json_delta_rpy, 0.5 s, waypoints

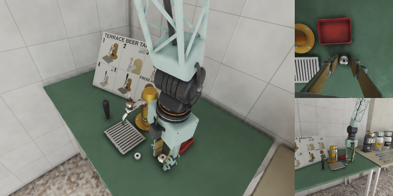R 791 103 28, 0 0 -100, -16 -99 0, 49. Camera 537 -63 558, 53 55 -65, 75 -66 4

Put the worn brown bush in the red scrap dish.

{"arm": {"position": {"x": -1.0, "y": 0.4, "z": 44.6}, "rotation": {"roll": -0.1, "pitch": 0.1, "yaw": 0.7}, "grip": 0.21}}
